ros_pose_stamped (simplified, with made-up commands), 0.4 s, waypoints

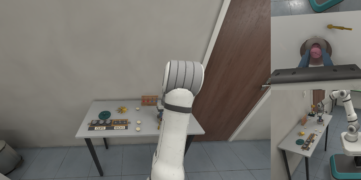R 428 -301 52, 0 1 -100, 35 94 1, 33. Camera 6 114 625, 78 -34 -52, -40 -92 0
pose: {position: {x: 0.4281, y: -0.3009, z: 0.0519}, orientation: {x: -0.176, y: -0.984, z: -0.003, w: 0.003}}
gripper: {position: 0.0326}

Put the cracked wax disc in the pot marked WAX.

pose: {position: {x: 0.4284, y: -0.3011, z: 0.0395}, orientation: {x: -0.176, y: -0.984, z: -0.003, w: 0.003}}
gripper: {position: 0.0297}
